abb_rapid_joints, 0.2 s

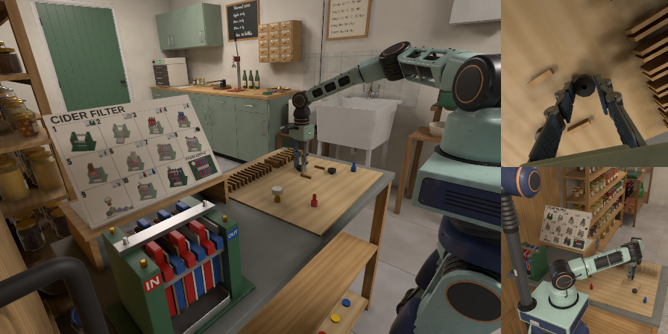R joints 49 82 59 68 -69 65 -63, 612 -212 40, 0 0 -100, 97 -25 0, 35. Torso joints 444. Base. Camera -2 723 486, 65 -66 -38, -72 -69 -4
MoveAbsJ [48.7,81.8,59.3,67.8,-69.1,65.5,-63.4], vmax, fine, tool0;
g_MoveTo 35.3;
Set_torso [444.3];
Set_base [0.0,0.0,0.0];

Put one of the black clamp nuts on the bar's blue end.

g_MoveTo 0.4;
